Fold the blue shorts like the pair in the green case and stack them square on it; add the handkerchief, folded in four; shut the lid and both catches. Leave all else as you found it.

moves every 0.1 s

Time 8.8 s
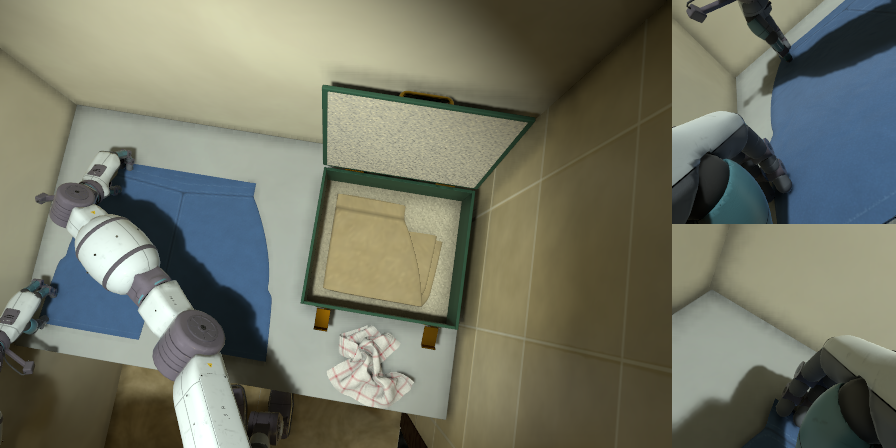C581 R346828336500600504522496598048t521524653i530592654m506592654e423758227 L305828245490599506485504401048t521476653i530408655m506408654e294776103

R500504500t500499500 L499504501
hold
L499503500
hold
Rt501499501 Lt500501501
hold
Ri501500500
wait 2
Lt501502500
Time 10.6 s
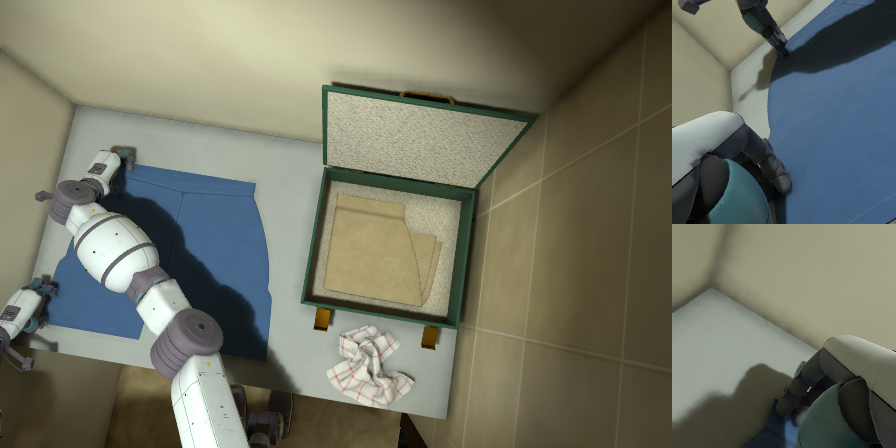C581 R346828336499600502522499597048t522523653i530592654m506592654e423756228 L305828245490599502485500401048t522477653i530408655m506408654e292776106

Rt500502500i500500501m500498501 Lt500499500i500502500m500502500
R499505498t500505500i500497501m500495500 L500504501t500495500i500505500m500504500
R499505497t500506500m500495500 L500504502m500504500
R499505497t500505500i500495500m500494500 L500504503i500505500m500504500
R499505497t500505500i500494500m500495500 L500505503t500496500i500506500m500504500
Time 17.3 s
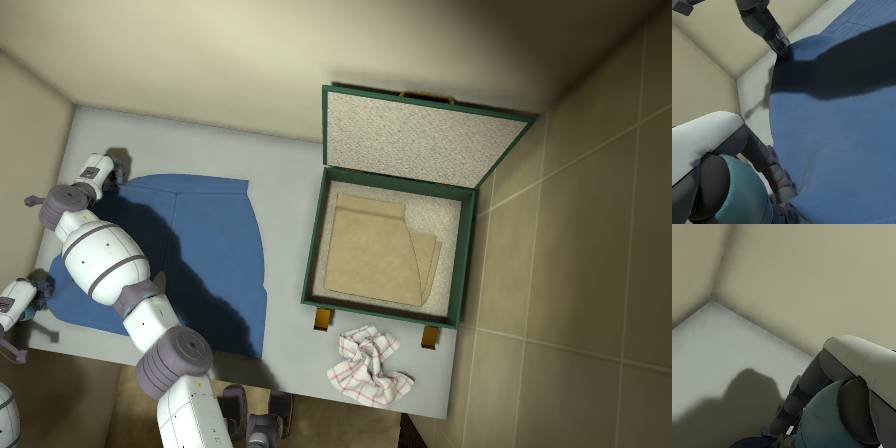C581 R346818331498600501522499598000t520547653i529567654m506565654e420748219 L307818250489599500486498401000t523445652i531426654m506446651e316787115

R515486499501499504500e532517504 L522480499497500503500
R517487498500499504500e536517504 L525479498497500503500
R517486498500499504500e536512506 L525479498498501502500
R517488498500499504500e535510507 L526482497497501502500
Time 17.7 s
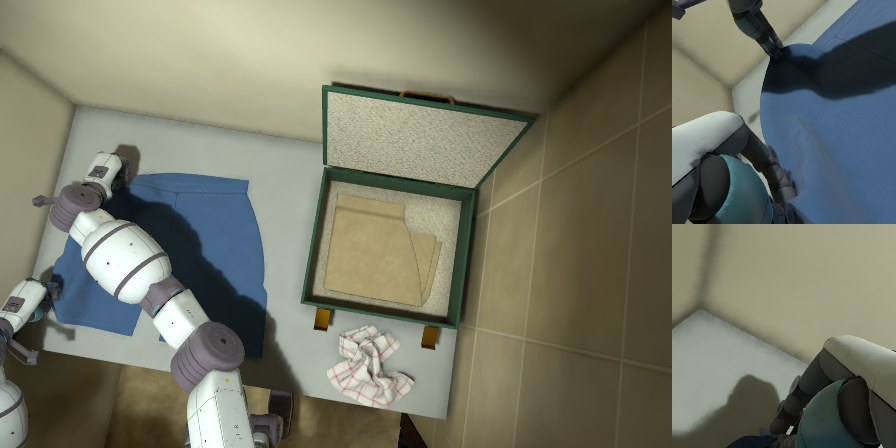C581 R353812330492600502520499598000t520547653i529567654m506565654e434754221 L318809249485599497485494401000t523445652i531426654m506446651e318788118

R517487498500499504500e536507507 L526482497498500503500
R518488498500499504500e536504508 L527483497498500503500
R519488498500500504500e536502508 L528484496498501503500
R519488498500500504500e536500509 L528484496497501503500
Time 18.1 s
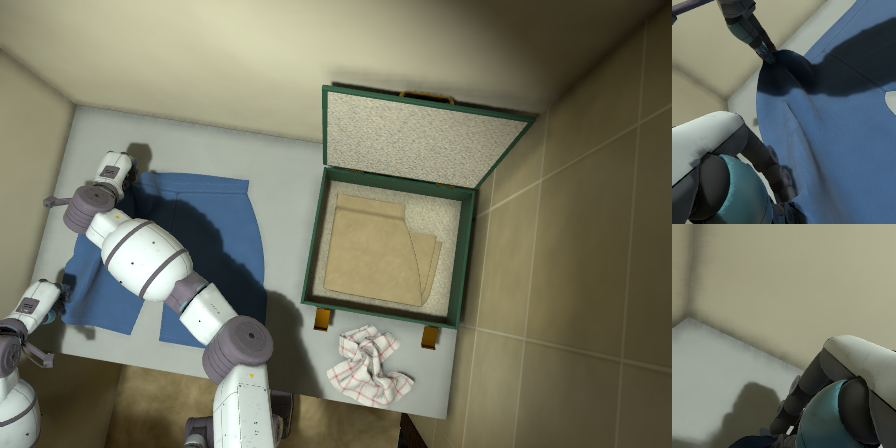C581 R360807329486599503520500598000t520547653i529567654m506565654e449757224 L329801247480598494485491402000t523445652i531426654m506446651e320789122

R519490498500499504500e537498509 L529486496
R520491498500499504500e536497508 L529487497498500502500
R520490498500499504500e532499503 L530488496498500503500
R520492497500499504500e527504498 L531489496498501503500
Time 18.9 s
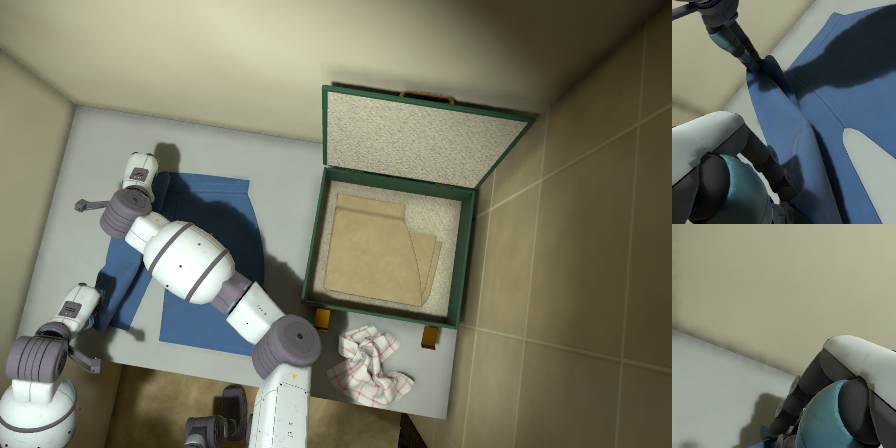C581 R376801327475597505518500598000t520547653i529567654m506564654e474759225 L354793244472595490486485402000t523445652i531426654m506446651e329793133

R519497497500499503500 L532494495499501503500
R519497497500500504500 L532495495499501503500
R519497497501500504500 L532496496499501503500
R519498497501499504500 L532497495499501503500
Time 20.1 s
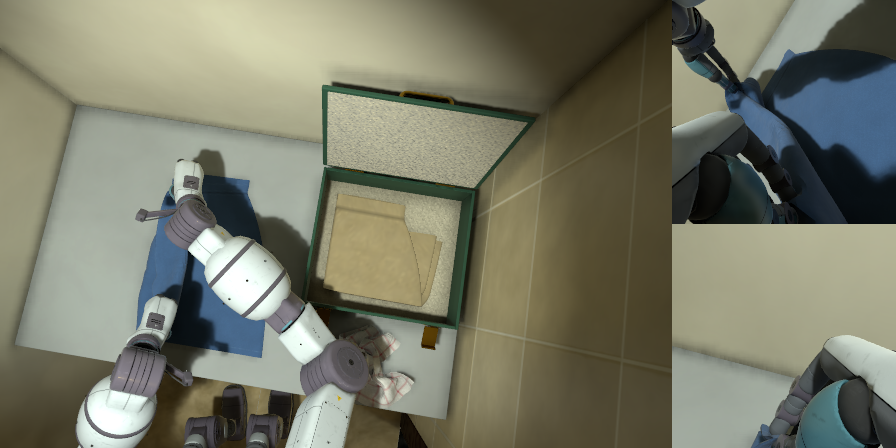C581 R399801323458590507516500599000t520547653i529567654m506564654e499767212 L395793237458590490485482403000t523445652i531426654m506446651e351798144

R518506497500500505500 L530509494501501503500
R517507497500499505500 L531510495500501503500
R518506498501499504500 L530510495500500503500
R515506498501500503500 L524508496500500502500
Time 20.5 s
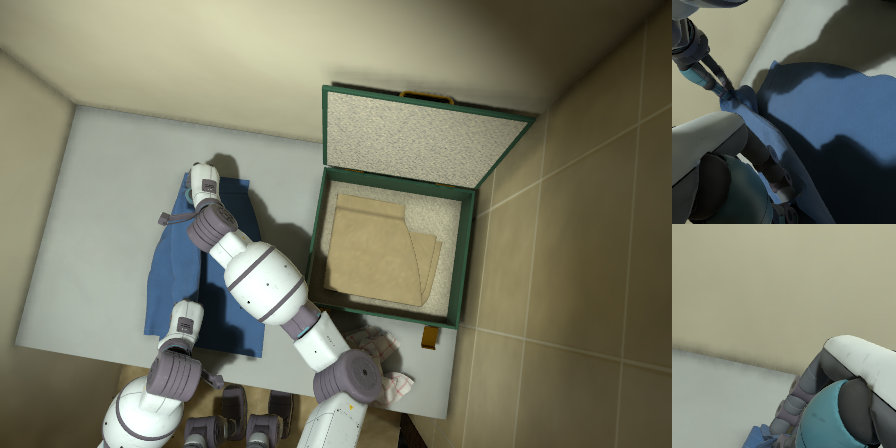C581 R407803322452588507515500599000t520547653i529566654m506564654e506769207 L407797235454588491486482403000t523445652i531426654m506446651e358798144

R510504498501500503500 L517507496
R504503499 L508504498
R501501500 L502501499500500500500
hold
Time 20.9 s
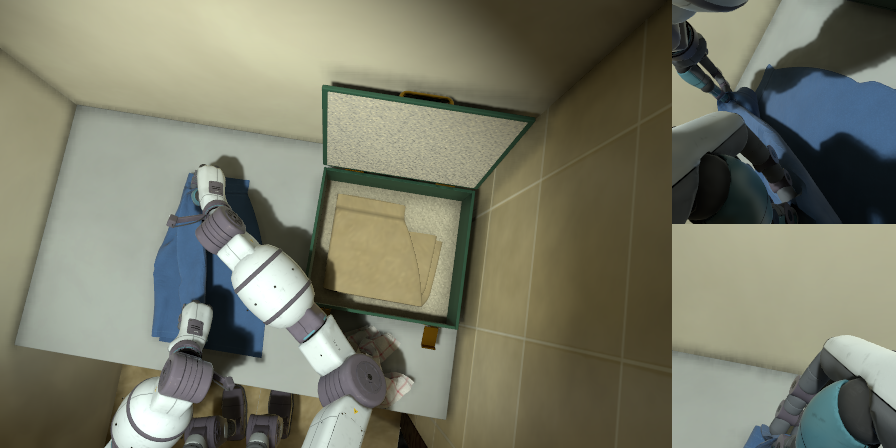C581 R408804322450586508515500599000t520547653i529566654m506564654e509770205 L410798235453588491486482403000t523445652i531426654m506446651e361798144

L500500500
hold
hold
hold
hold
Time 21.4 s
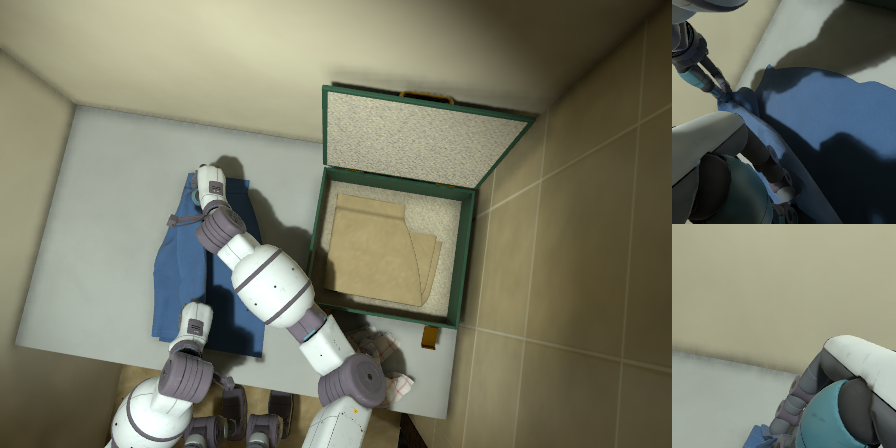C581 R409804322450586508515500599000t520547653i529566654m506564654e509770204 L410798235453588491486482403000t523445652i531426654m506446651e361798144

R501501500500500501500 L502501499501501502500
R503502500500500502500 L505503499501501505500
R506505499500500504500 L509505498501502508500
R507505499501500506500 L513507497501502510500
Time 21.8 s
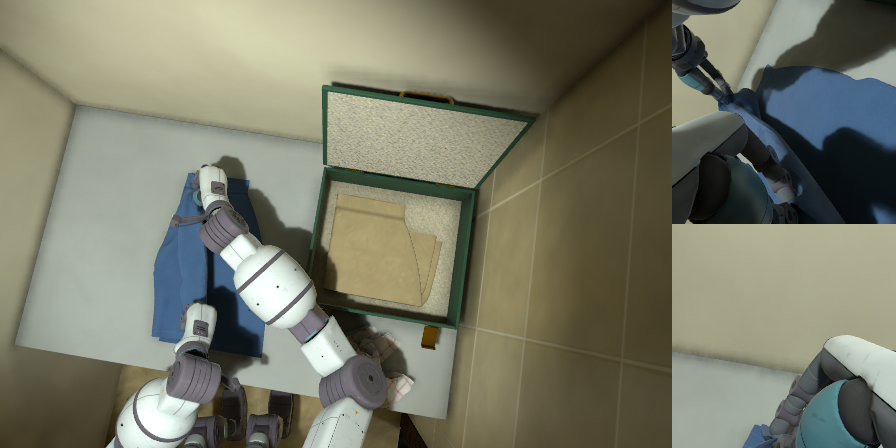C581 R409805322448585508515500599000t520547653i529566654m506564654e510770203 L412799234447585493485483403000t523445652i531426654m506446651e361798145

R508507498501500506500e510502491 L514509497502502510500
R507506499501501506500 L514509497502502510500
R507506500501501506500 L513509497502502510500
R506508499501500506500 L513511496501502511500
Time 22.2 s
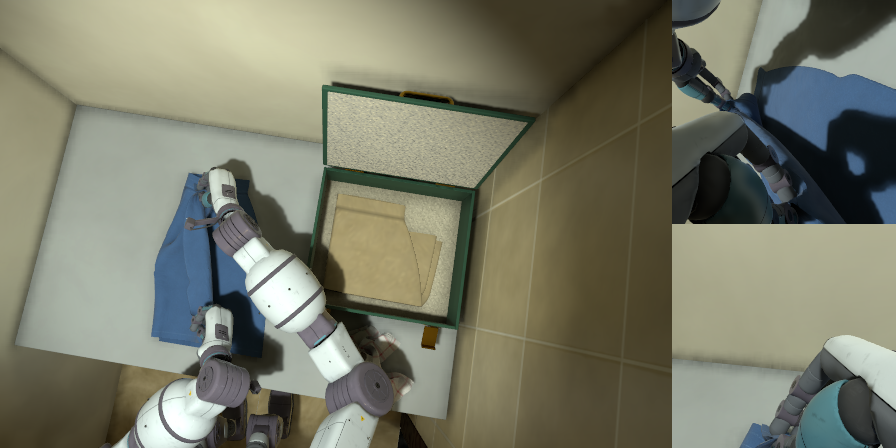C581 R412808321441580509516501599000t520547653i529566654m506564654e513772199 L417802233435576497485483403000t523445652i531426654m506446651e364798148

R507508499501500506500 L513511496502503510500
R507507500501500506500 L515511496502503510500e510501499
R507508500501500505500 L515513496502503510500e516501490
R507508499501500505500 L516514495503504509500e515501490
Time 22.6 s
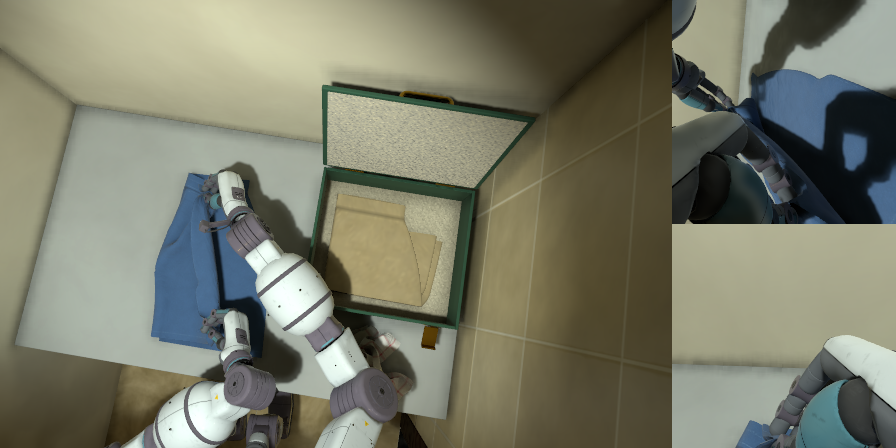C581 R415811321434575510515501599000t520547653i529566654m506564654e516773196 L423807232424565501484483403000t523445652i531426654m506446651e368798148

R506507499501500505500 L515515496503504509500e514501489
R505510499501500505500 L515517495503504509500e517501485
R505508501501500505500 L515516495503504509500e514500490
R507507501501500504500 L515515496503503509500
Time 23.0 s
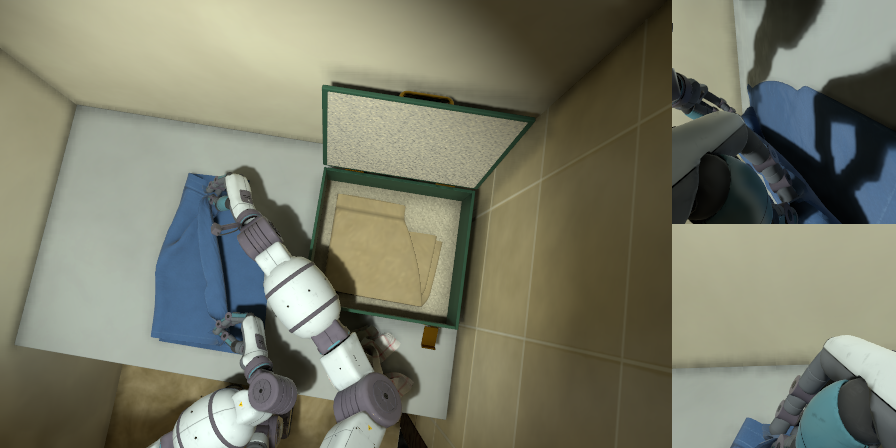C581 R417814321429570511515500599000t520547653i529566654m506564654e518773194 L429813230416554508481485403000t523445652i531426654m506446651e374798143

R505508500501500503500 L512513497502503507500
R503506500500501502500 L508510498501502505500
R501502500500501502500 L504505498
R500501500500500501500
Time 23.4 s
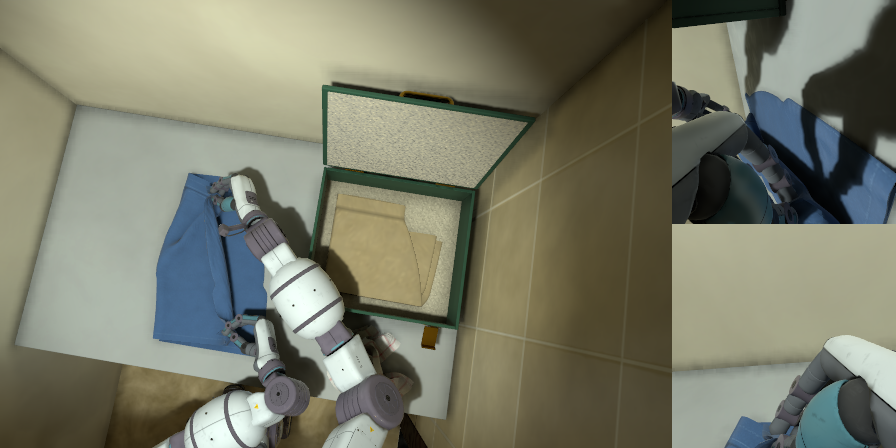C581 R418816321427567511516501599000t519547653i529566654m506564654e519774193 L432817230412546512480486403000t523445652i531426654m506446651e377798144

hold
hold
hold
Rt505529488i500482492m501492496 L501501500t502477489i498517494
Rt504523492i500486495m500494497 L502501499500500501500t501483493i498512496m501500500
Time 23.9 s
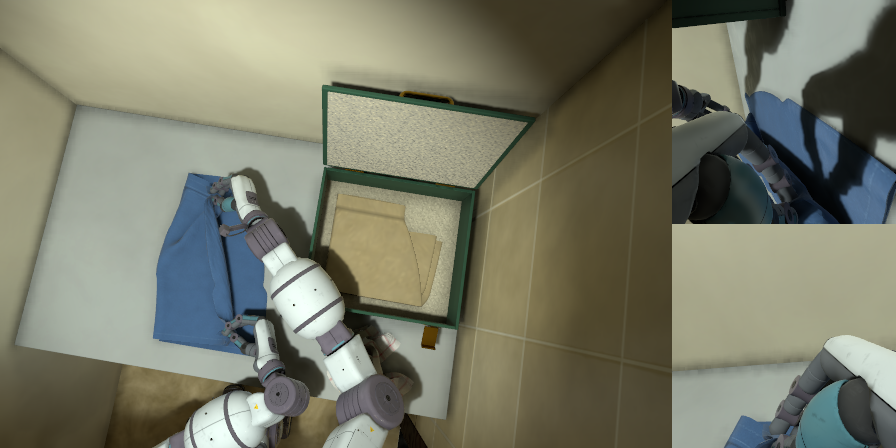C581 R418817321427567511515501599000t520547653i529566654m506564654e519773193 L433817230412547512480486403000t523445652i531426654m506446651e377798144

R500501500t503516495i500491496m500496498 L503501499501500502500t500490496i499508498m500498501
Rt503513496i499493497m500498498 L504502499501501502500t500494498i500506499m500497502
R501502500t503511497i500494498m500498499 L505503500500501502500t500496499i500505499m499497502e501499507
Rt502508498i500495499m500498500 L504502500500500502500t499498499i500504499e500499511
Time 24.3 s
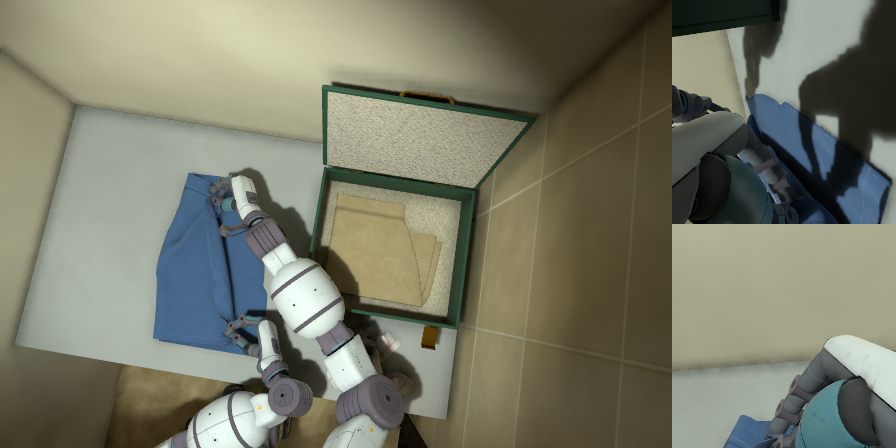C581 R418817321427567511515501599000t520547653i530567655m506565654e519773193 L434818229411544513479486403000t523445652i530425655m506445652e377798145

R501501501t502507499i500495499m500498500 L504502500501500502500t499499500m500497502e501499509
R500502501t502506499i500496499 L503503498500500502500t499500500i500503499e502499504
R500501500501500500500 L503502499500500502500t499500500m500496502e501499507
L503501500t498501500i499502499e499499510
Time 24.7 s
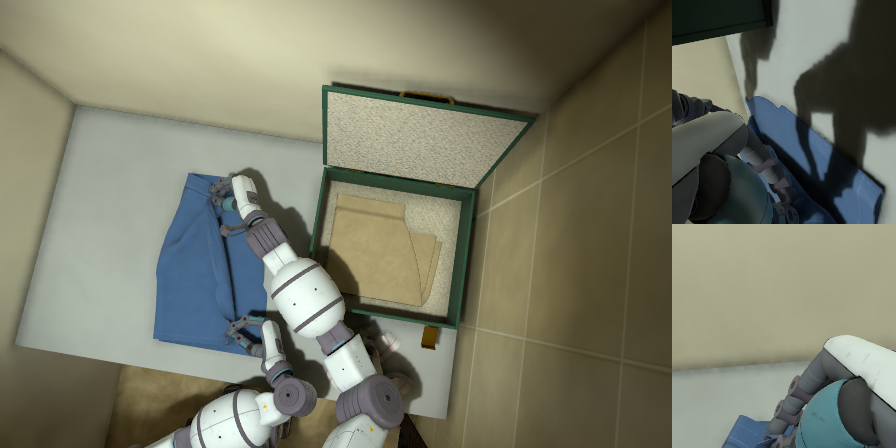C581 R419817321426567511515500599000t520546654i530567655m505565655e519773193 L435818229410541513480486403000t523446652i530425655m506444652e377797148

hold
hold
Rt502506499
Ri499497499 Li500502500
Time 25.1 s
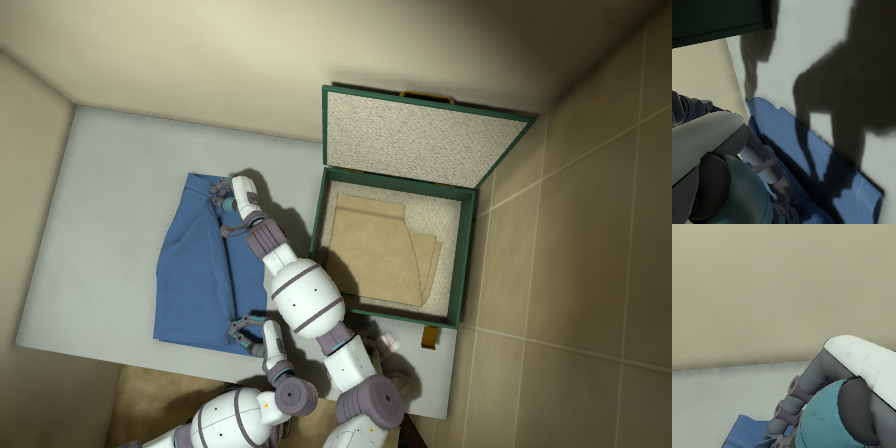C581 R419818321427567512515500599000t520546654i530567655m505565655e519774193 L436819229410541513480486403000t523446652i529424655m506444652e377797150

hold
Ri499496499 Lt498502501
Ri500496499
Lt498502500
Lt498501500
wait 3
L500499500
R500499500
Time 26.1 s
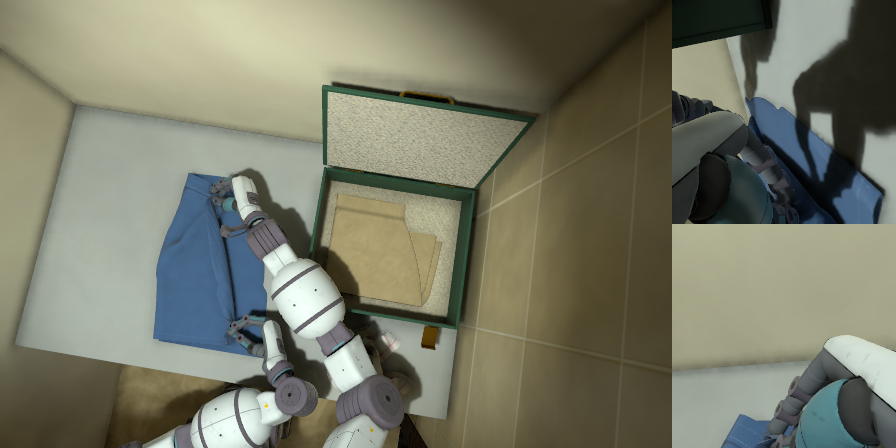C581 R419818321427567512515500599000t520546654i530568655m505565655e519774193 L436819229410541513480486403000t523446652i530424655m506443653e377797150

hold
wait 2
R501500500 L501500499
R502500500 L503501499501500501500
R504500500 L505502498e502499506
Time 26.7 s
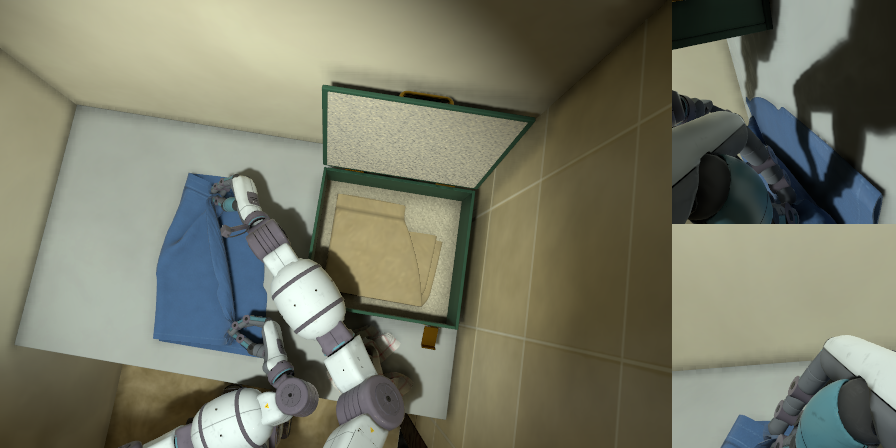C581 R419817321427567512515500599000t520546654i530568655m505565655e519774193 L436819229409540513480486403000t523446652i530424655m506443653e378797150

R505500500 L506502498500500501500e501498510
R505500500 L506502499500500501500e501498512
R504500500 L506502499500500501500e502497512
R505501500500500501500 L506503498e502498511
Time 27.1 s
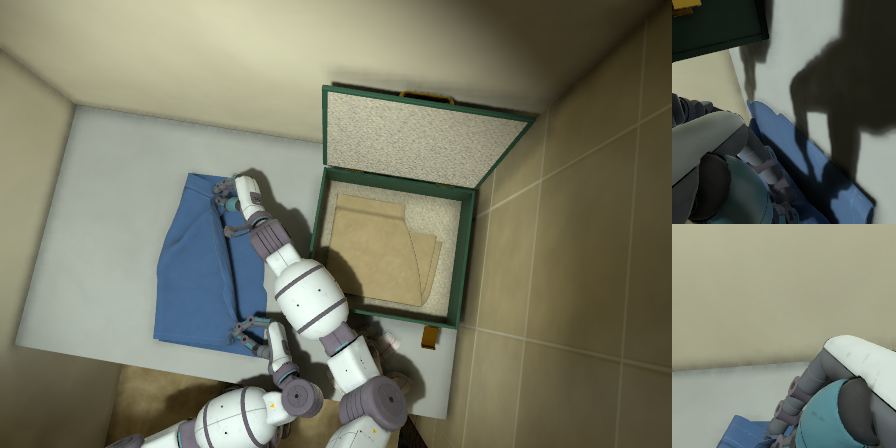C581 R421818321427567511515500599000t520546654i530568655m505565655e520773192 L439820228409539514480486403000t523446652i530424655m506443653e378797154

R506499501 L507501499500500501500e503497511
R506501500 L507502498e504498509
R505499500 L506501499e504498507
L504502498500500501500
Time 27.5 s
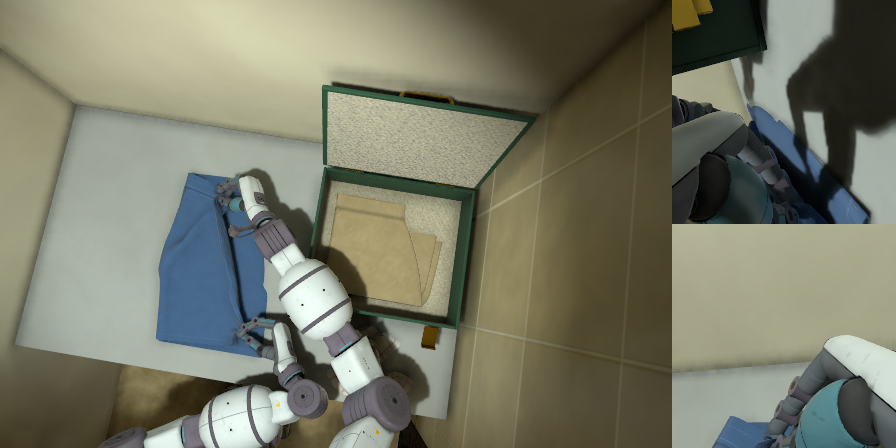C581 R423818321426566512515500599000t520546654i530567655m505565655e522772192 L442820228408538514480486403000t523446652i530424655m506443653e379796158

R502499500 L503501499
L502501499
hold
hold
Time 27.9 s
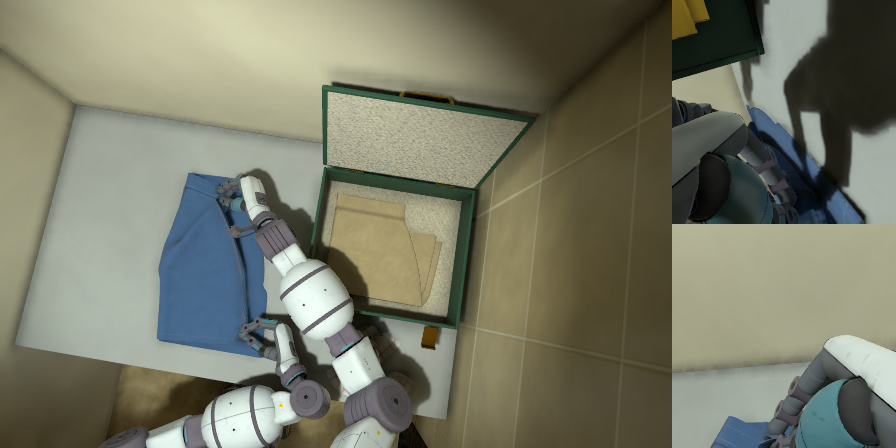C581 R424817321426566512515500599000t520546654i530567655m505565655e523772192 L442821227408537514480486403000t524445652i529426655m506443653e380795159

Li500501500
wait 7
R501500500t502503499i500499499m500501500 L501500499t498505501i500498500m499493502
R502500501500500501500t501490500i500513501m500515501 Lt498519502i500488500m499478504
R503499502t501474500i500524501m500525501 L501499499t498533502i500478500m499467504
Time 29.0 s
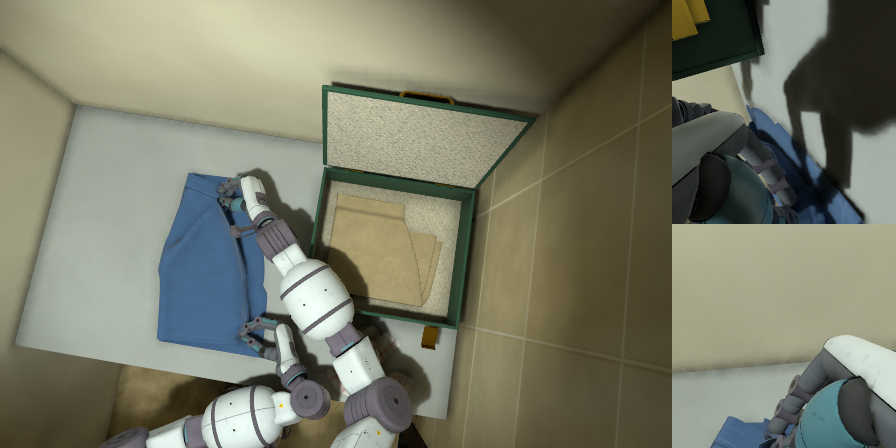C581 R424817321426566512515500599006t520544654i530571655m505569655e523772192 L443821227408537514480486403003t522452653i529423655m506434655e380795158

R503499502t501472499i499526499m501528500 L501499499t499533500i500477500m500470501
R503499501t501480499i500519499m501516499 L502499498m501484498
R503500501i500511499m500512499 Lm501488498
R503499501 L502499498i500498500
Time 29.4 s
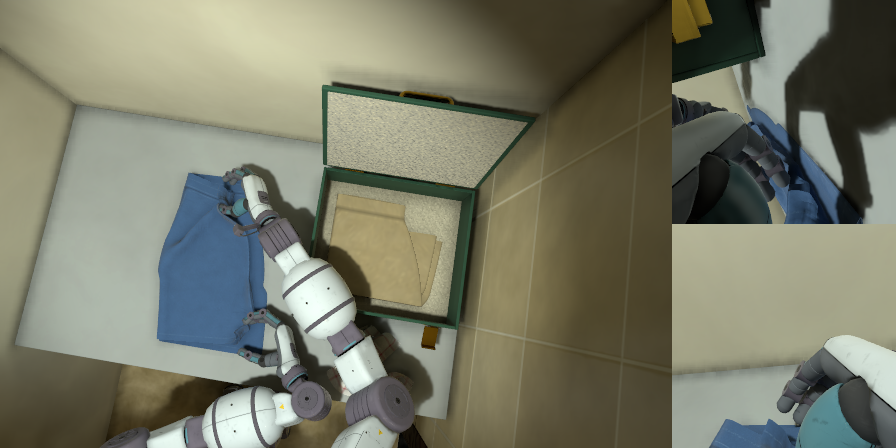C581 R425817322425565512515500599059t521517654i530597655m506595655e524771192 L443820227408537514480486403059t521483654i530401655m506406655e381795158

R503499501
R503499501 L501499498e502501495
R502499502 L501500498
R502499502 L502500498
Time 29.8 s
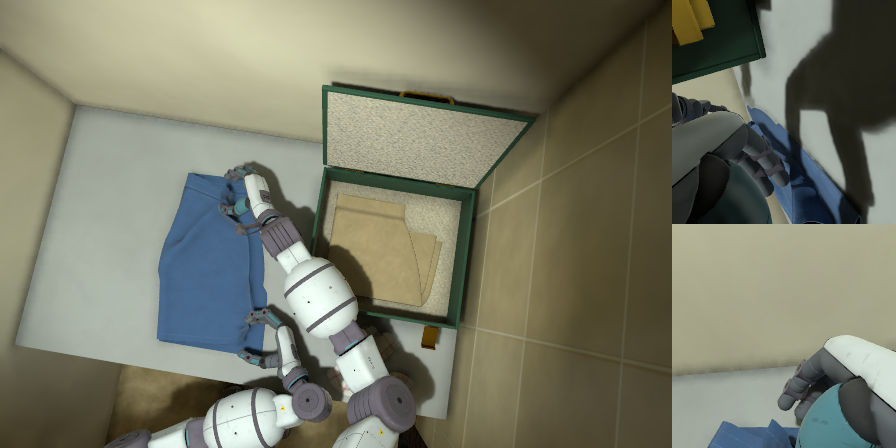C581 R426817322425566512515500599065t522515654i530600655m506601655e525770193 L444820226408537514480486403065t521485653i530400655m506399655e382796157

R502499502 L501499499
R502500501
hold
hold
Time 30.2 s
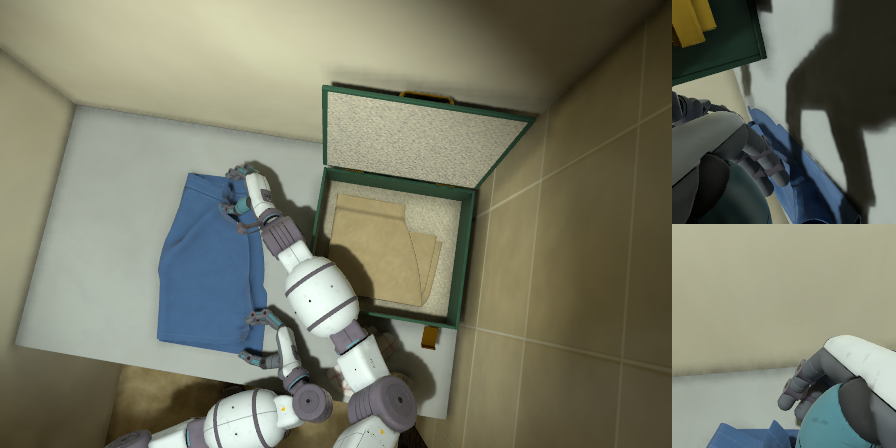C581 R427817323425566512515500599065t522515654i530600655m506601655e525770193 L444820225408537514480486403065t521485653i530400655m506399655e382796157

hold
R503492499499499498500 L506495499500499497500
R506484498499499496500 L511489499499499493500
R512475496499500493500 L511480500498499490500
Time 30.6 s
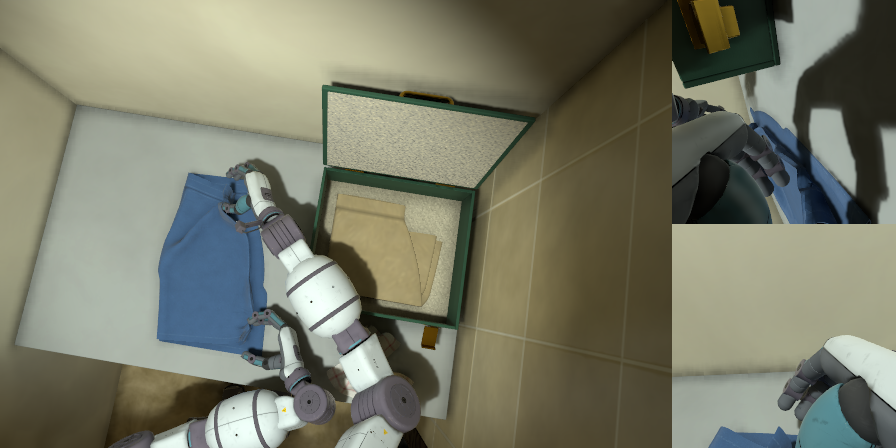C581 R429812322428568511515500599065t522515654i530600655m506601655e527769193 L447817225411543513480487403065t521485653i530400655m506399655e384795156

R516474492498500491500 L506476500497498487500
R515476491498500490500e518487502 L501476502498497486500
R510483491498499489500 L495480504498497486500e493501501
R508489489498499489500 L488483508498497486500e485501506
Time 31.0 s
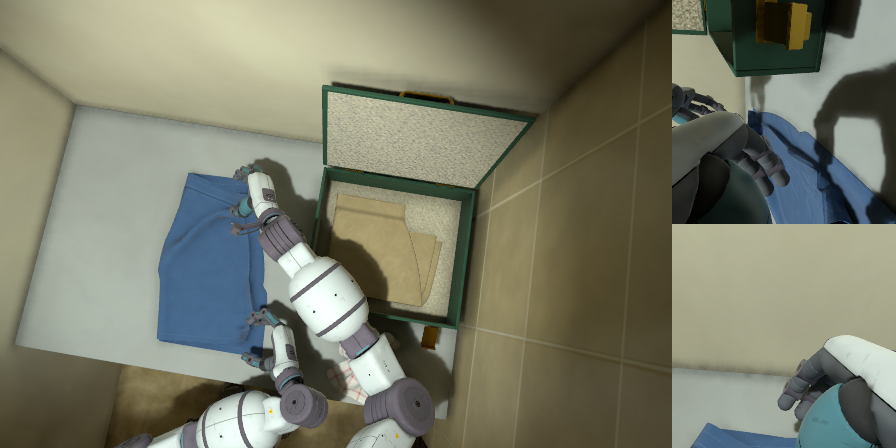C581 R435804318439579509515500599065t522515654i530600655m506601655e533764194 L447808226421561508481487403065t521485653i530400655m506399655e383796155

R507489487498500489500 L482482511498497485500e481501506
R508489483498500489500 L477482512498496485500e483503496
R507490480498499489500 L474483513499496486500e490505481
R508491478498499489500 L471484515499497486500e491504479
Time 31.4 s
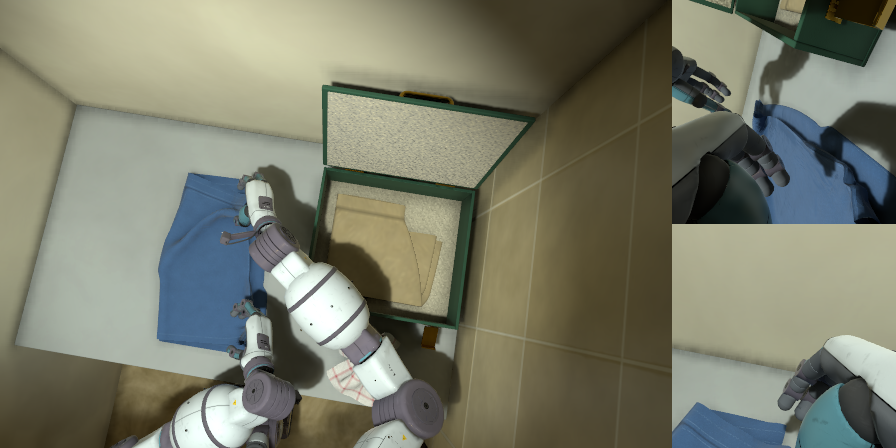C581 R439800311453588507515500599065t522515654i530600655m506601655e537762193 L437802231436577502483489402065t521485653i530400655m506399655e377797152

R508491477498499489500 L470486516499497486500e486503487
R507494476498500489500 L468490517499497486500
R506498475498500490500 L468495517499497486500
R506499474498499490500 L468496519500498486500e472500499
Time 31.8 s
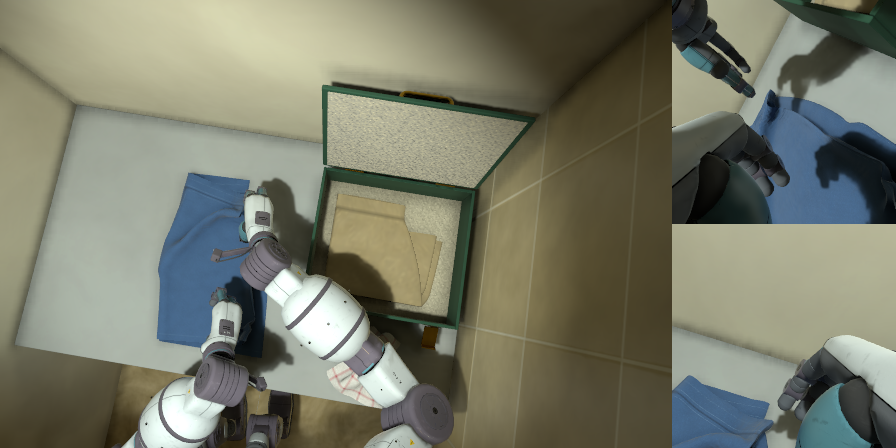C581 R443798300466594506515499599065t522515654i530600655m506601655e542759191 L425798238455589498485490402065t521485653i530400655m506399655e370798147

R505499471497499490500 L467498519501498486500e467500500
R505501469497500490500 L466499521501499486500e470500495
R504504467498500490500 L466502521500499487500e473499493
R504503468498499491500 L466501522501499488500e461496503
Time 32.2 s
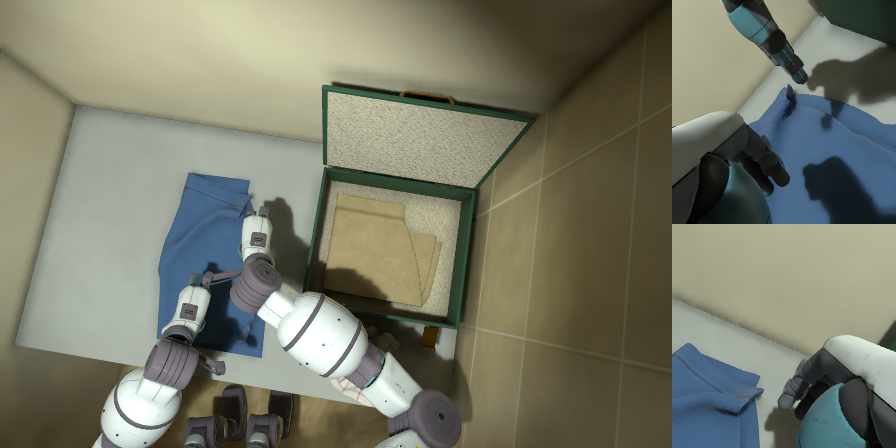C581 R446798287480598504515499599065t522515654i530600655m506601655e545758188 L412798247473596498485494401065t521485653i530400655m506399655e357798146

R503505467498499491500 L467503522501499488500e456494504
R502507466498500491500 L466505522501499488500e465495499
R502504467498500492500 L467503523501499489500
R502507466497500493500 L468506521501499489500
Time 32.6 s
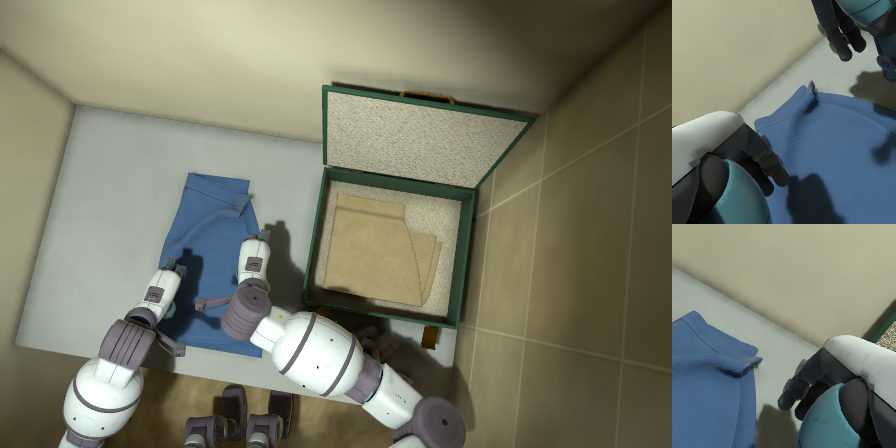C581 R448801272492600501515500599065t522515654i530600655m506601655e548758184 L398801256489599499485497401065t521485653i530400655m506399655e343796147

R502506468498500493500 L470506521502500490500
R501505474499500494500 L474506517501500492500
R501504481499500496500e502500497 L481506513501499494500
R500503490499499498500 L490503507
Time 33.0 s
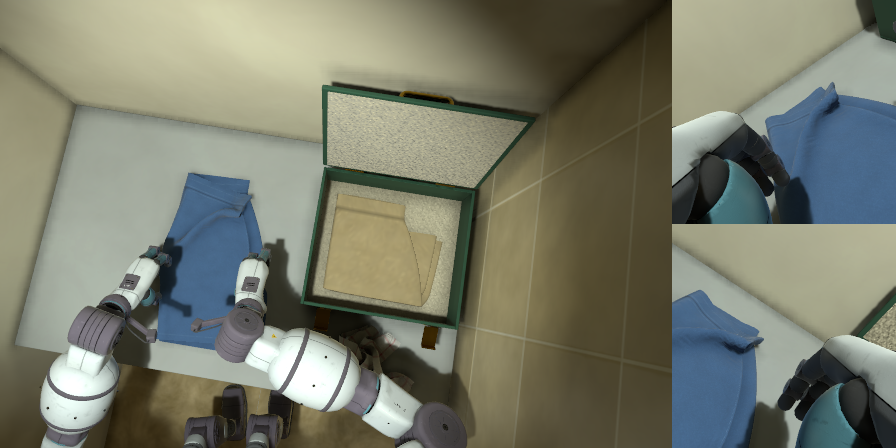C581 R449803262499600500515500599065t522515654i530600655m506601655e549759181 L389803263500600501485501401065t521485653i530400655m506399655e336795145

hold
L501499500500500500500
hold
R500500500
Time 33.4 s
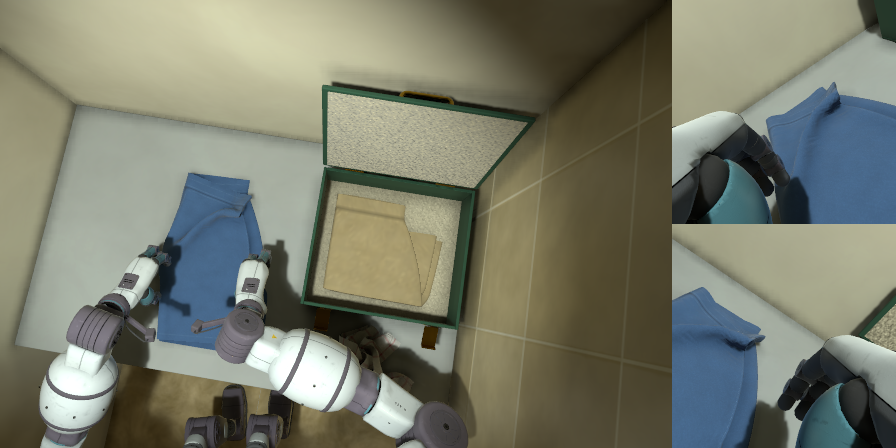C581 R450803262499600500514500599065t522515654i530600655m506601655e549759181 L389803263500600500485501401065t521485653i530400655m506399655e335795145

R499500500t500504500i500498500m500498500
R496503502t500507500i500495500m500494500
R492507503t500510500i500492500m500491500
R487512505t500505500i500494500m500494500
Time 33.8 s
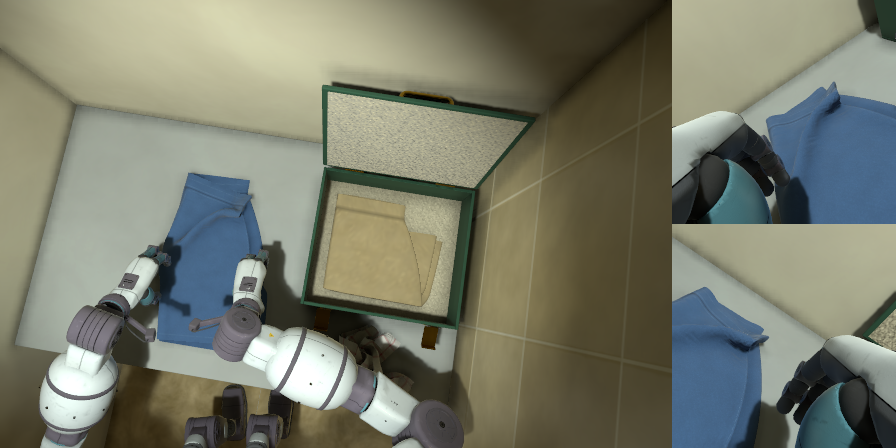C581 R447805263499600500514500599051t522523654i530594655m506594655e547760182 L389803263500600501485501401065t521485653i530400655m506399655e335795145

R484516506500501499500t500504500i500494500m500495500
R482517506t500504500i500495500m500495500
R482517506t500500499i500498500m500499500
R483518507501500500500t500506499i500495499m500497499
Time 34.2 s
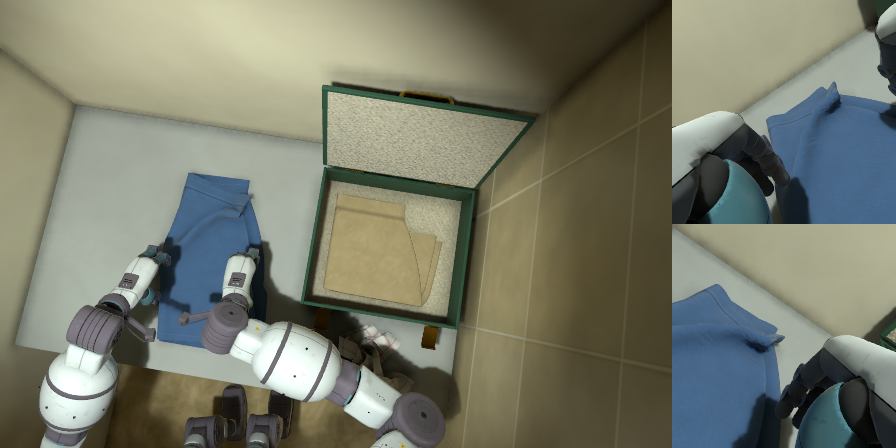C581 R440812266500600500515500599043t522526653i530589655m506590655e539766184 L389803263500600501485501401065t521485653i530400655m506399655e335795145

R484520506t499502500i500499500m500499500e485508504
R487522505501500500500 L500501500
R491521505
R494520502501500500500
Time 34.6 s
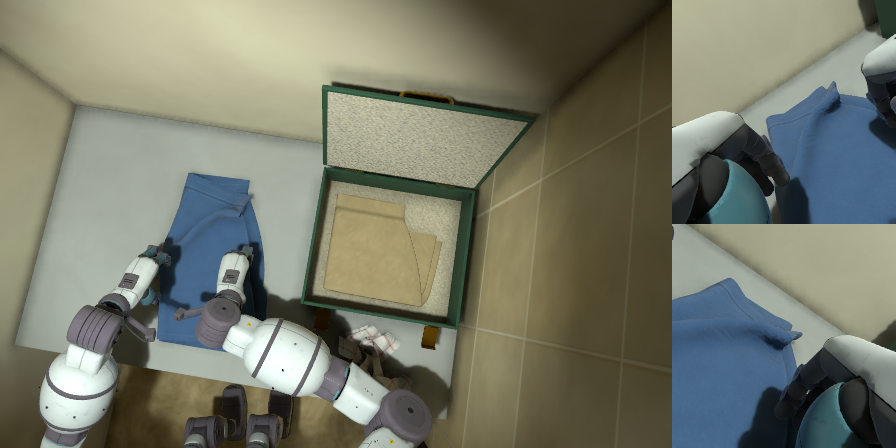C581 R435821268501600500515500599040t521528653i530588655m506588655e533769185 L389803263500600500485500401065t521485653i530400655m506399655e335794144

R496514501
R499507500
hold
hold
hold
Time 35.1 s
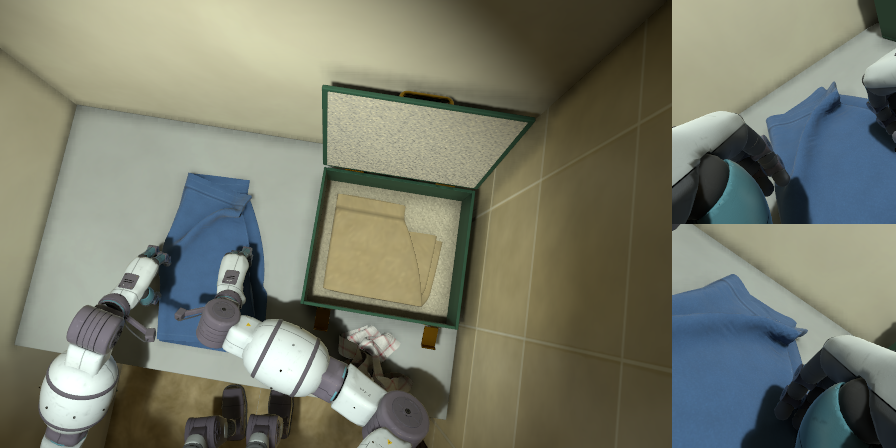C581 R434824268501600501515499599040t521528653i530588655m506588655e532771184 L389803263500600500485501401065t521485653i530400655m506399655e335794144

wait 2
R500501500
hold
R500501500
R500501500
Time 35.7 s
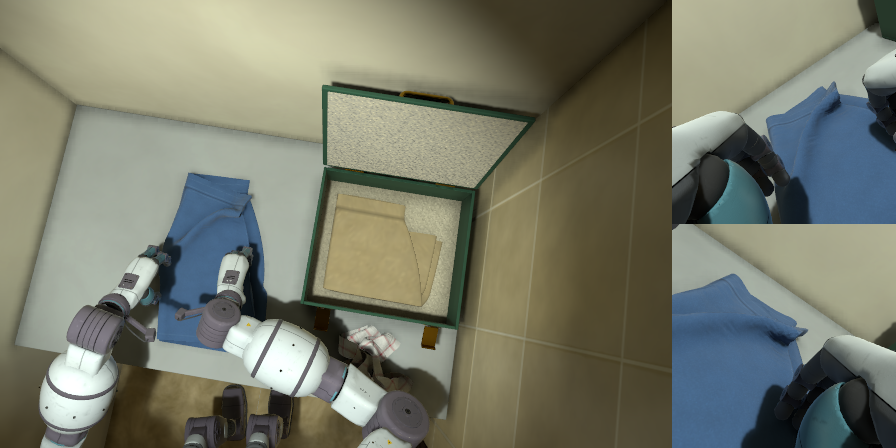C581 R434824268501600501515499599040t521528653i530588655m506588655e532771184 L389803263500600500485501401065t521485653i530400655m506399655e335794144

R500502500
hold
R499501500
R500501500
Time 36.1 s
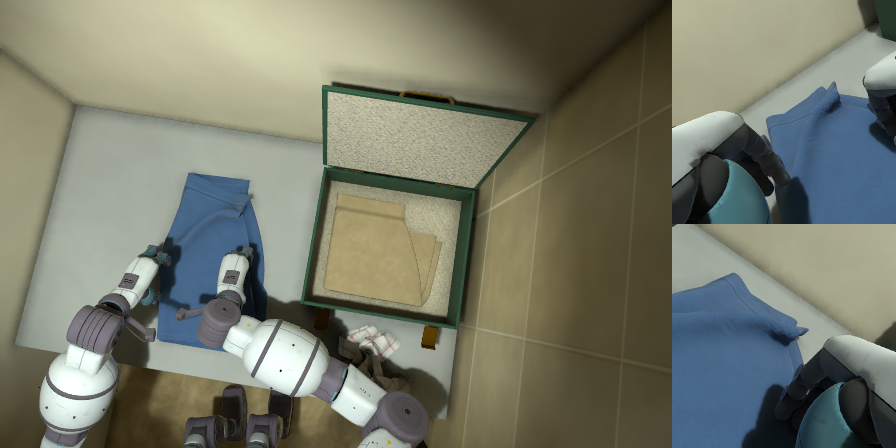C581 R434825268501600501515499599040t521528653i530588655m506588655e532771184 L389803263500600500485501401065t521485653i530400655m506399655e335794144

R500502500
hold
R500502500
hold
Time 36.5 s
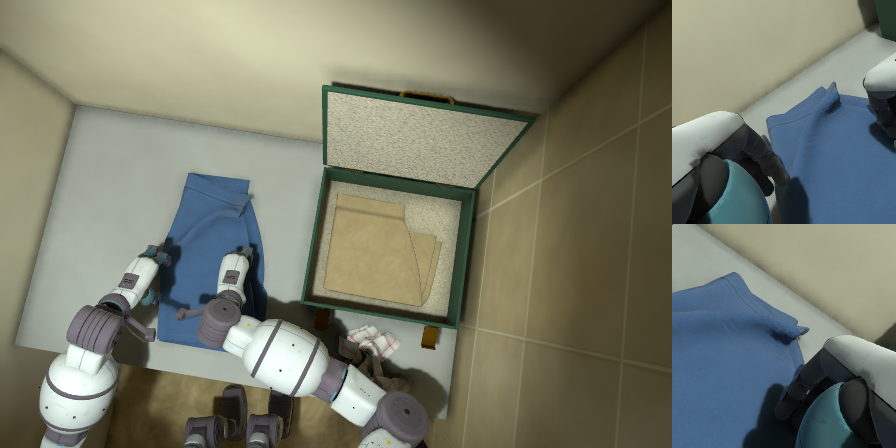C581 R434825268501600501515499599040t521528653i530588655m506588655e532771184 L389803263500600501485501401065t521485653i530400655m506399655e335794144

R500502500
hold
hold
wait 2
Rt500504500i500496500m500496500
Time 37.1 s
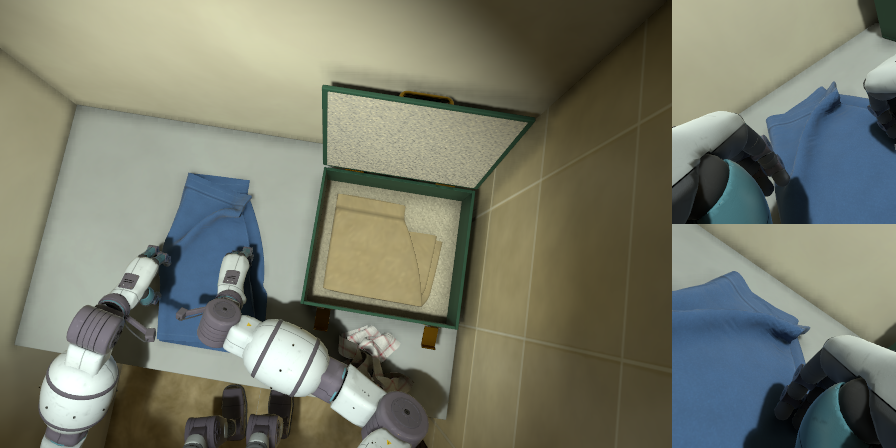C581 R434826268501600501515499599040t521528653i530588655m506588655e532771184 L389803263500600500485501401065t521485653i530400655m506399655e335794144

Rt500505500i500494500m500495500
Rt500505500i500493500m500495500
Rt500505500i500493500m500495500
Rt500505500i500493500m500495500
